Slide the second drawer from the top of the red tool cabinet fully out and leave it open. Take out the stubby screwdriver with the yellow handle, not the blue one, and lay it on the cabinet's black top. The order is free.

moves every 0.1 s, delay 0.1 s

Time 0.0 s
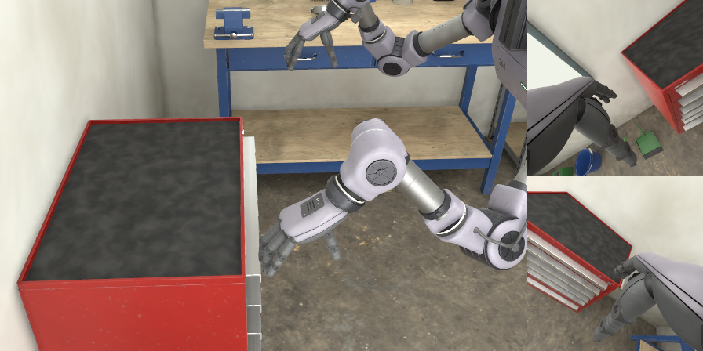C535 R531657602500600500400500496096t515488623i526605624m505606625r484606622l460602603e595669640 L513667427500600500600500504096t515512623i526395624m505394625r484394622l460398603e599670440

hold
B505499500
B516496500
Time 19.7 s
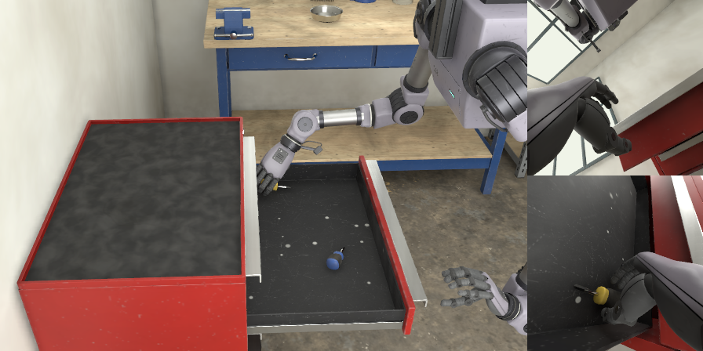C535 R502757606461588528458510410045t515516625i523577626m505575625r487576622l466577609e605704631 L605749486401511497511599500071t515496624i524410626m505410625r485411622l463411609e665692497

Rt500504500i499494500m500495500r500495500l501496500
Rt500504500i499494500m500495500r500495500l501496500
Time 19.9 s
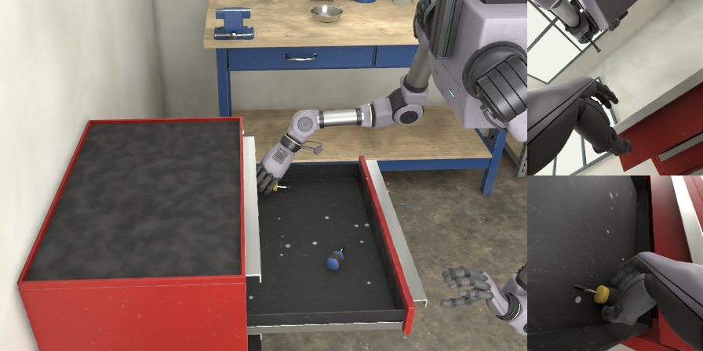C535 R502757606461588528458510410039t515518625i523573626m505572625r487573622l466575609e605704631 L605749486401511497511599500071t515496624i524410626m505410625r485411622l463411609e665692497

Rt500499500i499494500m500499500r500495500l501496500
Rt500499500i499494500r500495500l501495500
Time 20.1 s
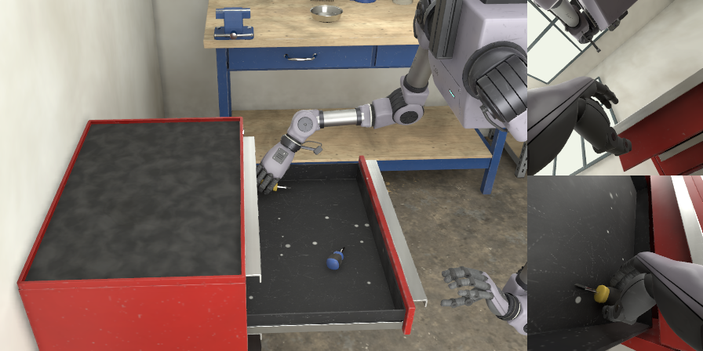C535 R502757606461588528458510410037t515519625i523570626m505571626r487571622l467573609e605704631 L605749486401511497511599500071t515496624i524410626m505410625r485411622l463411609e665692497

Ri499493500r500495500l501495500
Rt500509499i500496499m500497499r501494500l501494500
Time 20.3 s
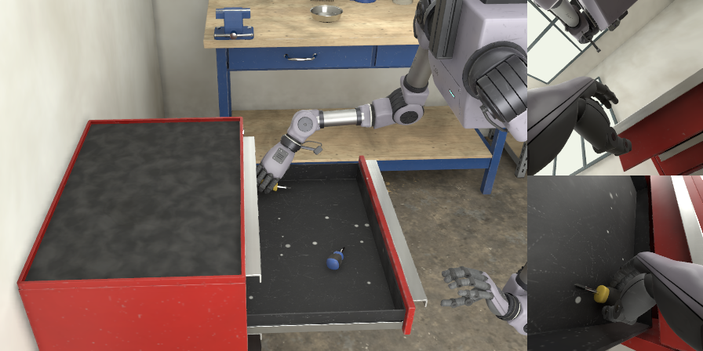C535 R502757606461588528458510410037t515518625i522567626m505571626r487568622l467570610e605704631 L605749486401511497511599500071t515496624i524410626m505410625r485411622l463411609e665692497

Rt502525494i499490496m500493498l501495500
R504497499t504539487i499483493m500490496
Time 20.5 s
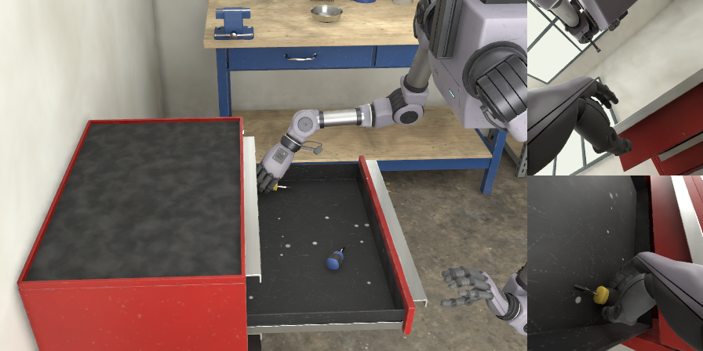C535 R502757606461588528458510410036t515517625i522565626m505570625r488565622l468567610e605704631 L605749486401511497511599500071t515496624i524410626m505410625r485411622l463411609e665692497

R508492498t504540485i498479492m500489496
R514486497i498477492m500487496l500499500
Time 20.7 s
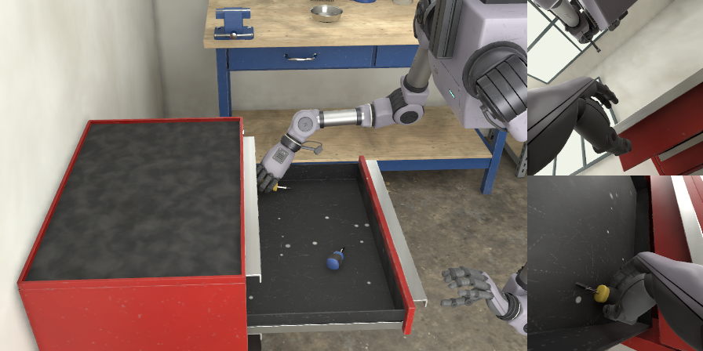C535 R503756606461588528458510410031t515523624i522567626m505570625r488562622l468564609e607704632 L605749486401511497511599500071t515496624i524410626m505410625r485411622l463411609e665692497

R518480497i498476491m500486495r500499500l500498500
R519469497t505536486m500485495
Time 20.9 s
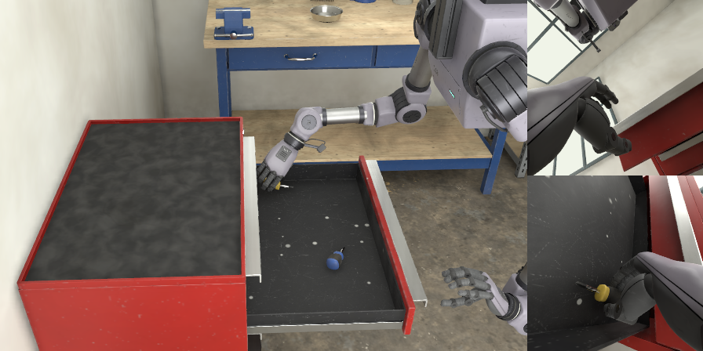C535 R506753605461588528458510410030t514524624i522567626m505571626r488562622l469563609e610703634 L605749486401511497511599500071t515496624i524410626m505410625r485411622l463411609e665692497

R518459498
R510453500
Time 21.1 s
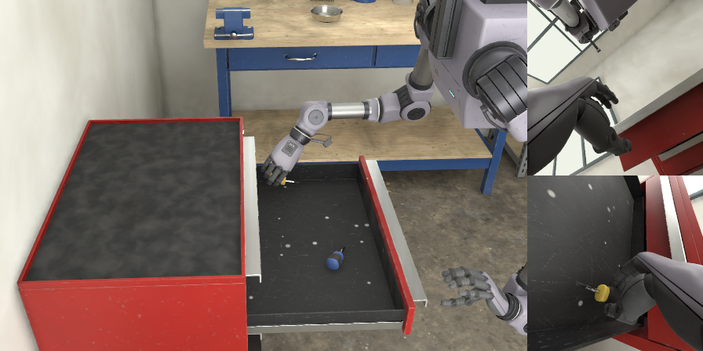C535 R509748605461588528457510410030t514524624i522567626m505571626r488561622l469562609e612702636 L605749486401511497511599500071t515496624i524410626m505410625r485411622l463411609e665692497

R502450502
R495449503
